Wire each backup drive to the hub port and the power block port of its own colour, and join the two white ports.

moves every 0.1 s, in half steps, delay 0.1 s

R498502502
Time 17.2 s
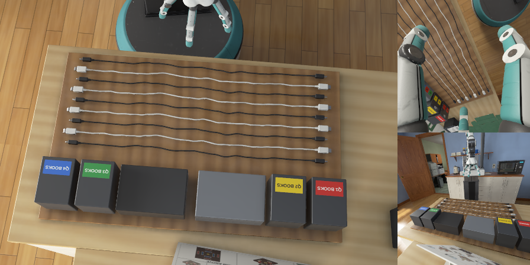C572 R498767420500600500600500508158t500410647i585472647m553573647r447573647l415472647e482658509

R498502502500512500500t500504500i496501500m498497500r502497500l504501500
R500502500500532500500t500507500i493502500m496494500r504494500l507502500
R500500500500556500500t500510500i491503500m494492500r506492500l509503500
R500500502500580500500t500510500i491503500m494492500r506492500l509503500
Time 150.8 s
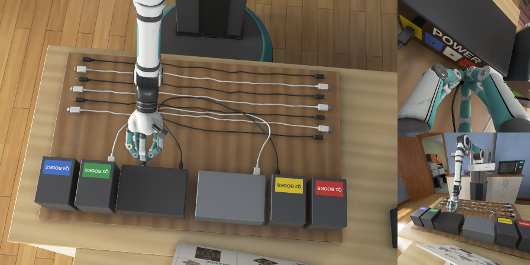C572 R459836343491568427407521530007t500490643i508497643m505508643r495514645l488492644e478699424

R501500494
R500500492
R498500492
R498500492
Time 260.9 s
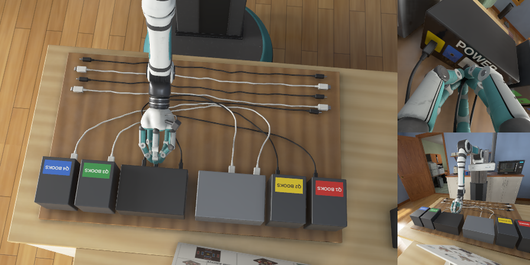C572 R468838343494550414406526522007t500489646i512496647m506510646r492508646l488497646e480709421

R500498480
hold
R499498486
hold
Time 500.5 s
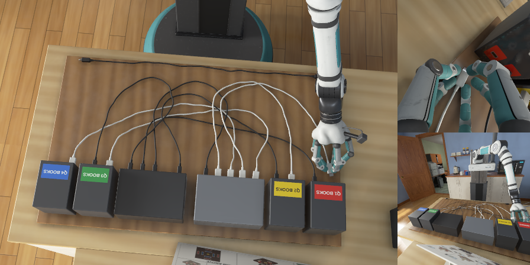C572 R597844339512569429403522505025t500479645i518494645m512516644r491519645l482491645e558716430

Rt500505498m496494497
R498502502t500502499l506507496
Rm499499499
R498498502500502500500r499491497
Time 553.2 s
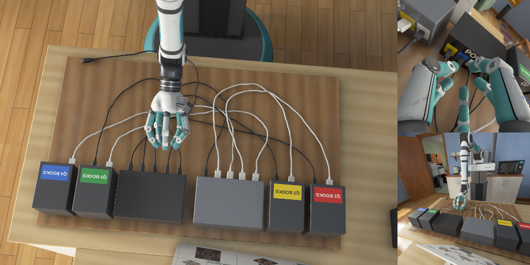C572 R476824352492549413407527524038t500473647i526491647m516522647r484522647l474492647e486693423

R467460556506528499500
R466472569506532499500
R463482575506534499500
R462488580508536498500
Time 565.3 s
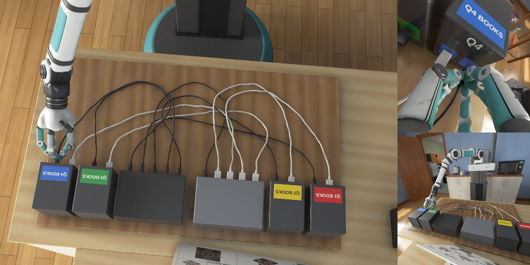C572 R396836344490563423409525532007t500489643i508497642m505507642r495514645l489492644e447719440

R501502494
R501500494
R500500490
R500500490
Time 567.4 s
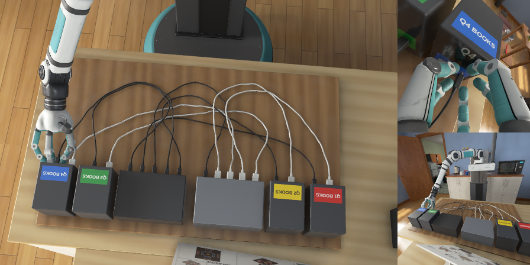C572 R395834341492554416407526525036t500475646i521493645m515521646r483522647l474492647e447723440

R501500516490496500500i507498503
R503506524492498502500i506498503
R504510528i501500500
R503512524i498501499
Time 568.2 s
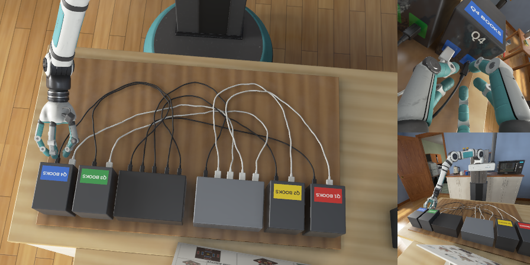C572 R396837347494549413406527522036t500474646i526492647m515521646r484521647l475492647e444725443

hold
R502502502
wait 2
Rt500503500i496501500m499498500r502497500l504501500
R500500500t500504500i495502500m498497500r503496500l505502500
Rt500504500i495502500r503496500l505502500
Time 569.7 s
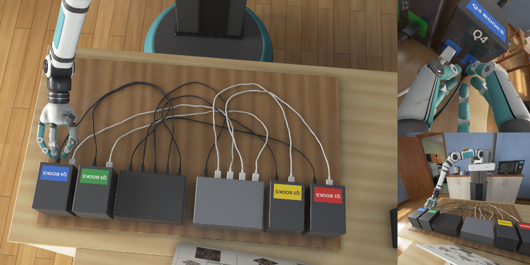C572 R396838346494549413406527522025t500479647i519494647m512516647r488516647l481494647e444726443

R500500492
R501500496
hold
R500500500
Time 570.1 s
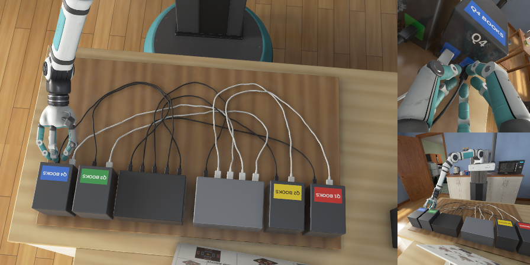C572 R396838345494549413406527522024t500479647i519494647m512516647r488516647l481494647e445727442

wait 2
Rt500504500i496501500m498497500r502497500l503501500
Rt500505500i495502500m497496500r503496500l505502500
Rt500505500i494502500m497496500r503495500
Rt500505500i494502500m497496500r503495500l505502500
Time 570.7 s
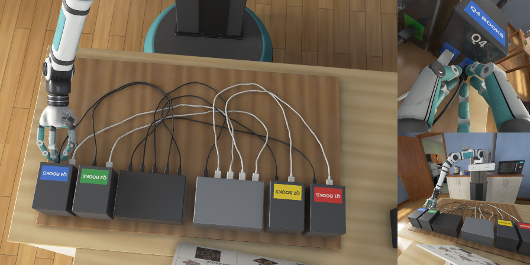C572 R396838344494549413406527522019t500482647i516495647m510514647r490514647l483494647e445727442

Rt500505500i495502500m497496500r501499500l501500500
Rt500502500i498501499m499499499r502498499l502501499
Rt500505496i492502494m495494495r506492494l509503494
Ri492502494m495493495r506490494l510503494
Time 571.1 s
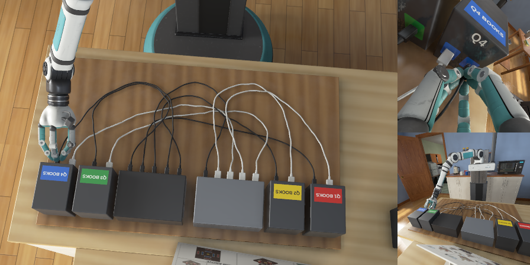C572 R396838345494550413406527522012t500487647i511497647m508511647r491513648l485495647e445727442

Rt500507496i490503495m495491495r507489494l511504495
Rt500508497i490503495m494491495r507489494l511504495
Rt500509496i489504494m493490494r508489493l512505494
Ri488504493m492489493r508488492l514505492
R501498496t500510495i487504492m492488492r509487492l515505492
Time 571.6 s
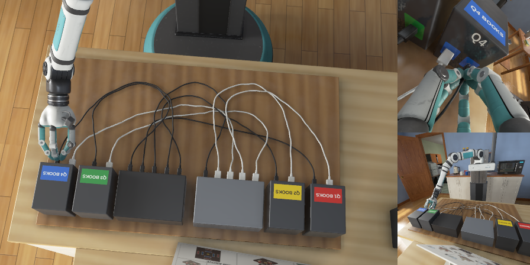C572 R396838345493550413406527522009t500487646i510497646m507510646r493510647l487495647e445727442

R501498494t500511494i485505491m491487491r510486491l516505491
R500498492i484505490m490486490r510485489l517506490
R499498488t500512493i483505489m490485489r511484488l518506489
R499498486t500513492i482506488m489484488l519507488
R499498484t500514491i481506487m489484487r512483486l520507486
R498498482t500515491i480507486m488483486r513482486l521507486
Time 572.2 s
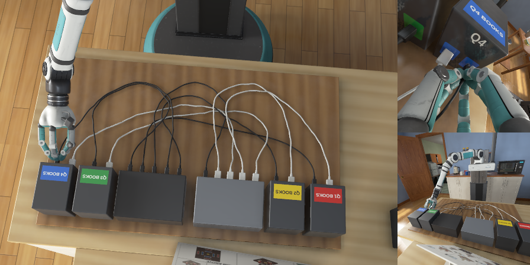C572 R396838344493550414406527522008t500488646i509497646m507510646r493510647l488496647e445727442

R500498480m487482486r514481485l522507485
R499498478t500516490i479507485m487481485r514480484l523507484
Rt500517489i478508483m486480483r515479482l524508483
Rt500516490i478507484m487481484r514480484l523507484
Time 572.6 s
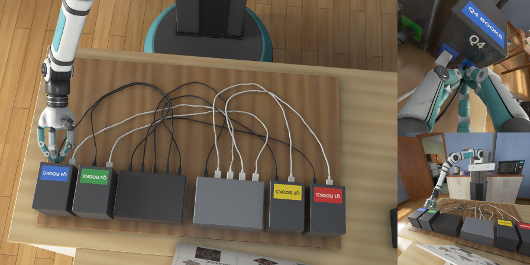C572 R395838343494550414406527522008t500488646i509497646m506509646r493510646l488496646e445728442

Rt500517489m486480483r515479483l524508483
Ri476508482m485479482r515478482l525508482
Rt500518488i475508481m485479481r516477481l526508481
Rt500519487i474508480m484478480r516477479l527509480
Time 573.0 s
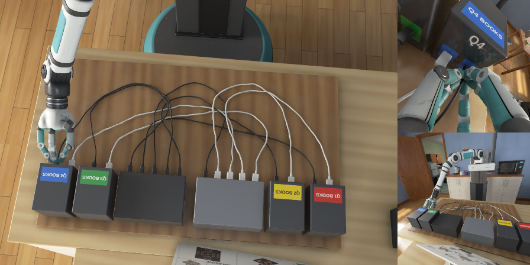C572 R395837342494550414406527522007t500488646i509497646m507509646r494510646l488496646e446728442

Rt500520487i474509479m484477479r517476479l528509479
Rt500520486i473509478m483476478r517475478l529509478
Rt500521486i472509477m482475477r518474477l529510477
Rt500521485r518474476
R502500498t500512490i481506484m488484484r512483484l520507484
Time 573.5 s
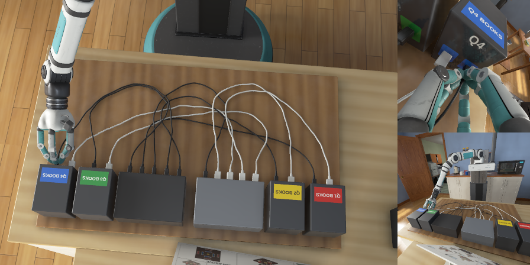C572 R395837342493550414406527522007t500488646i509497646m507509646r494510646l488496646e446728442

R502500500t500492498i505499497m502503496r497502496l497499496
R502500502t500476500i524492500m514519500r486518500l478493500
R501500506t500474502i528491502m516522502r483522502l474492502
R502500510m515520503r485520503l477493503
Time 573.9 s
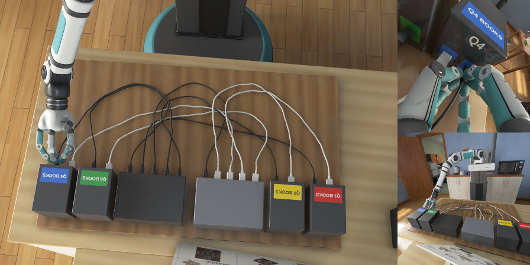C572 R395837342494550413406526522019t500480644i514495643m509513644r491513644l484494644e446728442

R500500510t500493500i511497501m507509501r493510501l489497501
R501500514t500499500m502503500r498503500l497499500
R502498518
R502494520r500499500l501500500
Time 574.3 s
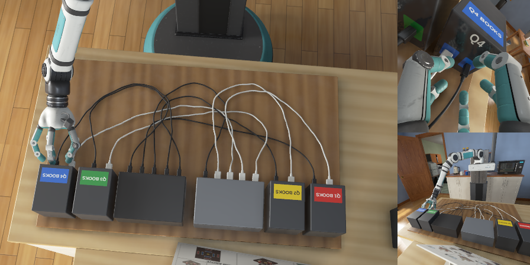C572 R396837344494549413406527522061t500462646i536488646m523531646r477531646l463488646e445727442

R503488524
R504484528
R502478528
R502472528
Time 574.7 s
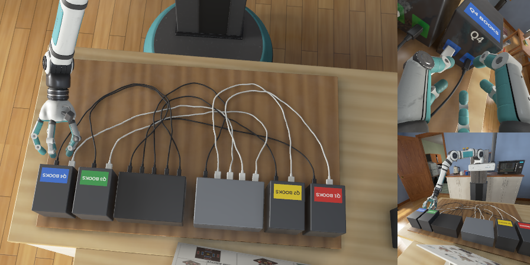C572 R396835349493549413406526522061t500462646i536489646m523531646r477531646l464488646e444722444

R504466528
R507458533
R511448541
R518438547
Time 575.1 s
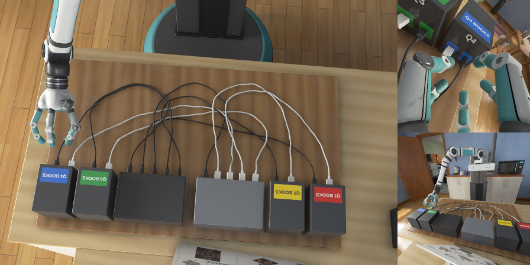C572 R397829354493549413406526522060t500462646i536489646m523531646r477531646l464488646e443712446

R528432553
R533428556
R534428556
R536430554
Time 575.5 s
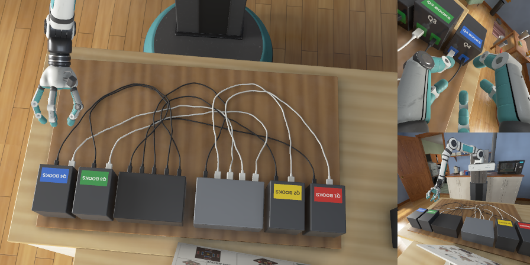C572 R402813366493549413406526523060t500462646i536489646m523531646r477531646l464488646e444693451

R535434550
R530440545
R527448541
R524458534
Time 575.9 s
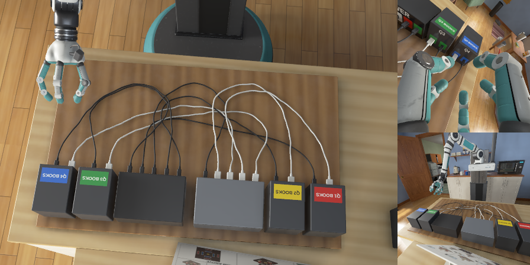C572 R409799376493549413406526523060t500462646i536489646m523531646r477531646l464488646e449677458

R520466526
R514476519
R509484514
R504492509
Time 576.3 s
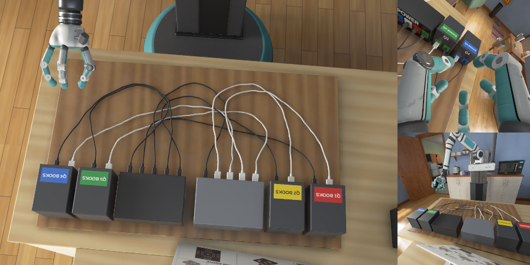C572 R413791382493549413406526522060t500462646i536489646m523531646r477531646l464488646e452668462

hold
hold
hold
hold
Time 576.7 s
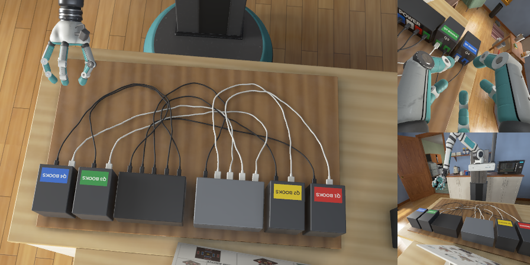C572 R413789384493549413406527522060t500462646i536489646m523531646r477531646l464488646e453667463

hold
hold
hold
hold
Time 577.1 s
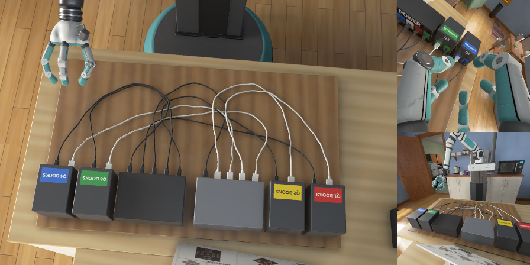C572 R413789383493549413406527522060t500462646i536489646m523531646r477531646l464488646e453667463

hold
hold
hold
hold
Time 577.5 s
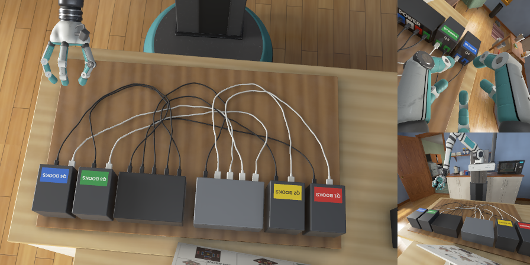C572 R413789383493549413406527522060t500462646i536489646m523531646r477531646l464488646e453667463

done
